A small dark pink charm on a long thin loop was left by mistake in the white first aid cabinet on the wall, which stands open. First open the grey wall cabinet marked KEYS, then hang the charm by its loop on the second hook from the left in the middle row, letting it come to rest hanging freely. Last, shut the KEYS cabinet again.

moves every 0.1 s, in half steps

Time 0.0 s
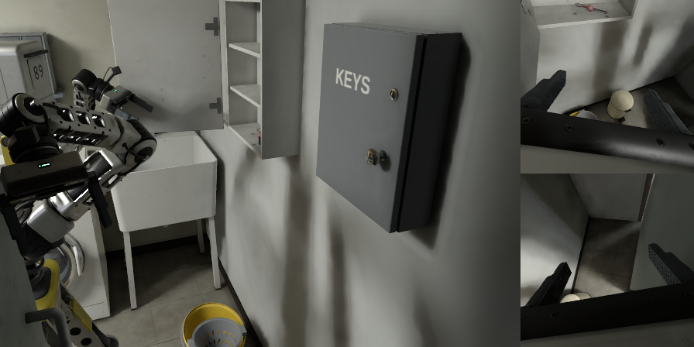C523 R428582385545573449425499434110e428574473 L405588582586550490485507401110e331615626

R500500500500500500460
R510500498496500502460
R524500495490502502463
R548500491482502503500
R575498489472502505500
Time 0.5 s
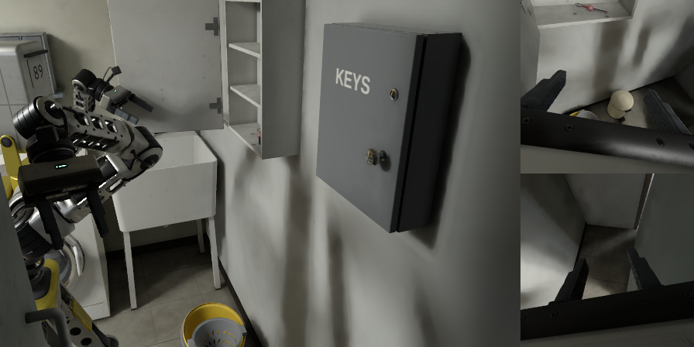C523 R436582383543568441424491435056e430578475 L405588582586550490485507401110e331615626

R595492489465504504500
R607486493464502502500
R610480499463500500500
R610476500465500499500
R611474507467498498500
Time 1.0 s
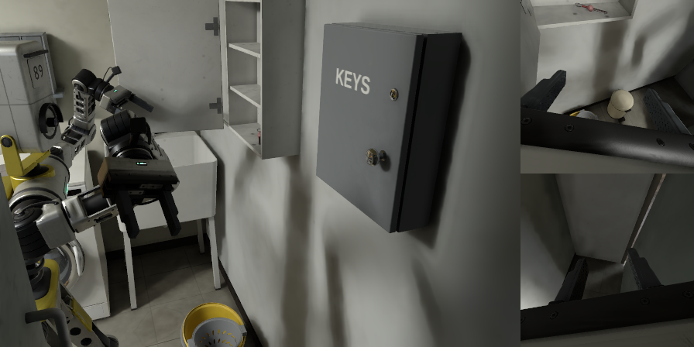C523 R465577383541546421424470443056e438599480 L405588582586550490485507401110e331615626

R610472511468496496500
R609472514469496493500
R609472518470494495500
R610472520472492494500
R609472525471492492500
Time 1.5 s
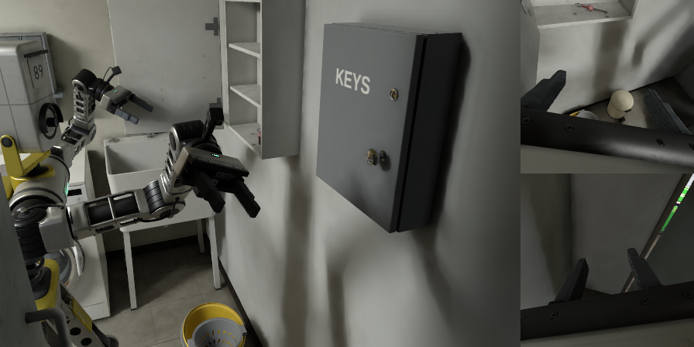C523 R496570387547520414424458449056e442610477 L405588582586550490485507401110e331615626

R608474527470492491500
R609476529472490490500
R609478529471488488500
R610480531469486489500
R605484531467484488500
